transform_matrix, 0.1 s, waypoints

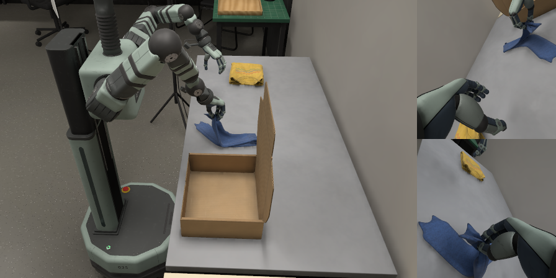R 416 6 886, -1 1 -100, 79 61 0, 1, tips 14 36 103, 18 50 105, 3 49 105, -11 44 102. L 403 307 936, -1 0 -100, -90 44 1, 60, tips 13 -3 105, 17 -76 105, 4 -76 105, -11 -76 102. Base. Camera 440 -1156 1702, -3 78 -63, 100 4 0
right matrix: -0.608 0.794 -0.009 0.416 0.793 0.609 0.008 0.006 0.012 -0.002 -1.000 0.886; gripper: 0.001; thumb: 0.014 0.036 0.103; index: 0.018 0.050 0.105; middle: 0.003 0.049 0.105; ring: -0.011 0.044 0.102
left matrix: -0.443 -0.896 -0.010 0.403 -0.896 0.443 -0.003 0.307 0.007 0.008 -1.000 0.936; gripper: 0.060; thumb: 0.013 -0.003 0.105; index: 0.017 -0.076 0.105; middle: 0.004 -0.076 0.105; ring: -0.011 -0.076 0.102
base: 0.000 0.000 0.000

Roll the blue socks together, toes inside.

right matrix: -0.606 0.796 -0.008 0.404 0.796 0.606 0.002 0.017 0.006 -0.005 -1.000 0.867; gripper: 0.000; thumb: 0.014 0.047 0.098; index: 0.018 0.041 0.102; middle: 0.004 0.045 0.103; ring: -0.011 0.045 0.102
left matrix: -0.429 -0.903 -0.011 0.403 -0.903 0.429 -0.003 0.307 0.007 0.009 -1.000 0.936
